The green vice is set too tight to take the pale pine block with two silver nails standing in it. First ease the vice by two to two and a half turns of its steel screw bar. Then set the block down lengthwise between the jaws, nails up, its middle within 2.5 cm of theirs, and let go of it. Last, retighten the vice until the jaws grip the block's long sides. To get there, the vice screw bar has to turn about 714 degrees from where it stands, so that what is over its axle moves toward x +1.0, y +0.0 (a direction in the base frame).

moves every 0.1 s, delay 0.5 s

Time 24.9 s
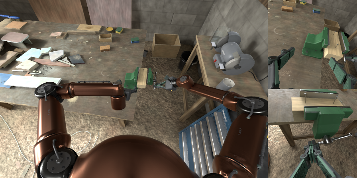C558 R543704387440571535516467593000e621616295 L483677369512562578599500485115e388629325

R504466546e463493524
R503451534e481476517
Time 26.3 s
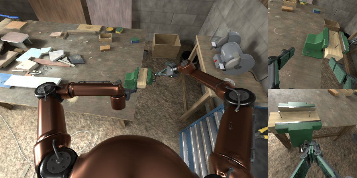C558 R545689406440572534515468594000e610614304 L483677369511562578599500485115e388629325

R498497493
R498497491
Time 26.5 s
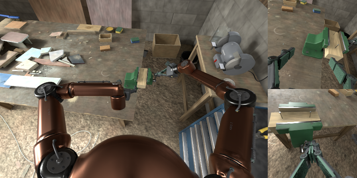C558 R544689406439572534515468594000e610614304 L483677368511562578599500485115e388629324

R498497490
R498498490
R498498490
R497498489
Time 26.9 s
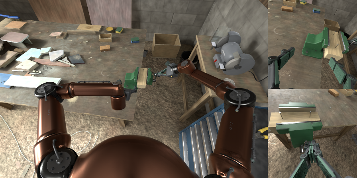C558 R544689406439572534515468594000e610614304 L483677368511562578599500485115e388629324

R497497487
R497497487
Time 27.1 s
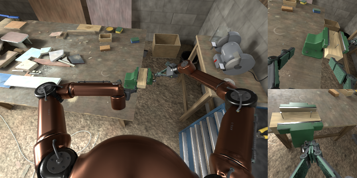C558 R544689405439572534515468594000e611613303 L483677368511562578599500485115e388629324

R500498499500500500500
R499498500499499500500
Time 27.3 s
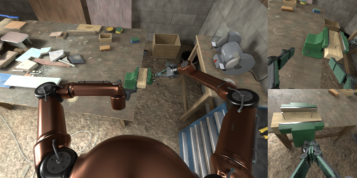C558 R544688404439572534515468594000e612613302 L483677368511562578599500485115e388629324

hold
R499498499
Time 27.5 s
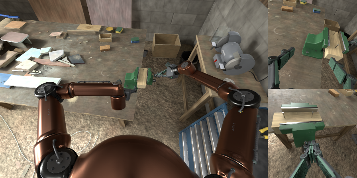C558 R544688403440572535516468593000e612612302 L483677368511562578599500485115e388629324

hold
hold
